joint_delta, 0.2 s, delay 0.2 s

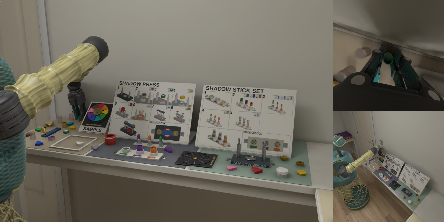R joints 110 -18 61 73 -70 -56 58, 698 418 35, 20 12 -97, 44 -90 -2, 25. Torso joints 575. Base. Camera -273 -1293 584, 67 69 -27, 71 -70 -1

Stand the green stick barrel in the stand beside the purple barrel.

R543523531542514478512492 T501 B500500500
